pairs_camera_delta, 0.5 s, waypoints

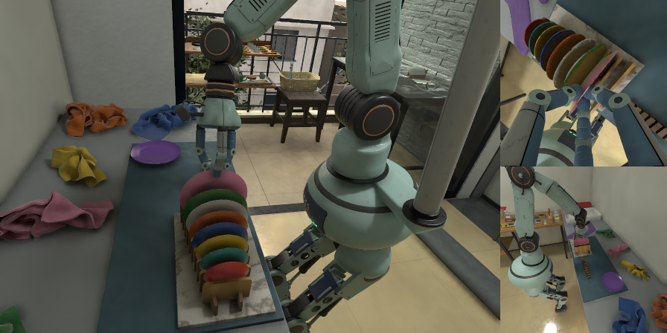R -72 9 645, -7 99 15, -30 -17 94, 0, tips 0 -10 145, 4 4 147, -6 4 146. Base. Camera 548, 9 -84 -53

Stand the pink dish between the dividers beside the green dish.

position x=+0 y=+14 z=+4 rotation rx=+1.8 ry=+0.0 rz=+0.3 grip=+11 thumb thumb_x=+0 thumb_y=+14 thumb_z=-8 index index_x=-21 index_y=-13 index_z=-17 middle middle_x=+20 middle_y=-12 middle_z=-15 | base forward=+0 left=+0 turn_left=+0.0
